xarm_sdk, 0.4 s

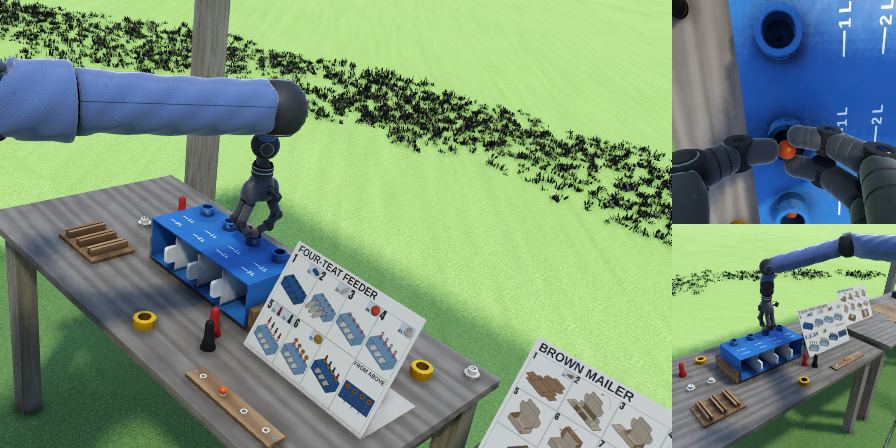R 883 -435 182, 0 1 -100, -83 56 0, 5, tips 0 -16 158, 15 12 160, -15 11 160. Base. Camera -798 -1081 1093, 88 22 -43, 31 -94 14
arm.set_servo_cartesian([883.0, -434.9, 181.6, 179.8, 0.4, -124.2])
arm.set_gripper_position(29)
arm.move_thumb(0.0, -15.9, 158.1)
arm.move_index(15.2, 12.2, 160.1)
arm.move_middle(-15.2, 11.4, 159.9)
base.move(0.0, 0.0, 0.0)

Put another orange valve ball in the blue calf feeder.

arm.set_servo_cartesian([882.7, -434.5, 180.5, 179.9, 0.4, -124.2])
arm.set_gripper_position(21)
arm.move_thumb(0.0, -16.0, 158.2)
